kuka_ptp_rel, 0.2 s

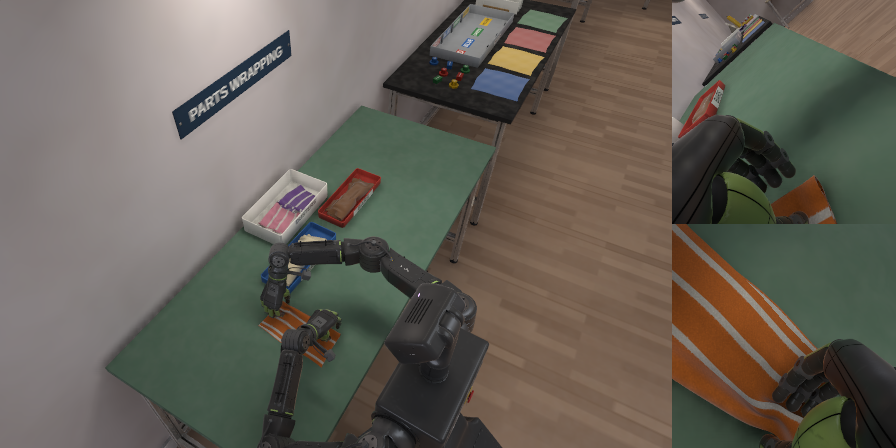R joints 85 19 -87 54 103 -79 -62, 578 -118 28, 1 -30 -95, -8 95 -30, 29, tips 15 25 124, 21 69 126, 4 69 125, -12 69 121, -28 71 109. L joints 51 16 -62 100 76 -58 -26, 389 -124 28, 0 -30 -95, 3 95 -30, 30, tips 15 -24 125, 21 -69 125, 4 -69 125, -13 -69 122, -28 -71 109. Torso joints 349. Base. Camera -75 551 1407, 37 -57 -73, -84 -53 -1

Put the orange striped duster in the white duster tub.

R: PTP_REL {A1 0.69, A2 0.96, A3 0.81, A4 1.29, A5 0.39, A6 -0.34, A7 1.79}
R: GRIP(29.1)
L: PTP_REL {A1 1.59, A2 -0.52, A3 0.15, A4 0.87, A5 -1.06, A6 -1.38, A7 3.35}
L: GRIP(29.7)
